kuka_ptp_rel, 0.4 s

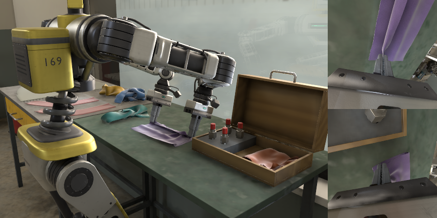R joints 72 19 -95 70 -86 88 -41, 422 -91 785, -37 -1 -93, -93 -3 37, 2. L joints 74 28 -100 77 98 -84 -41, 414 144 785, -38 -1 -93, -92 -3 38, 2. Torso joints 402. Base. Camera -343 -896 1207, 59 76 -28, 78 -62 -1

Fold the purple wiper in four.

R: PTP_REL {A1 0.50, A2 1.25, A3 -0.47, A4 3.54, A5 -1.94, A6 -1.68, A7 2.50}
R: GRIP(17.6)
L: PTP_REL {A1 0.19, A2 1.11, A3 -0.35, A4 2.91, A5 -2.25, A6 1.99, A7 2.03}
L: GRIP(18.2)
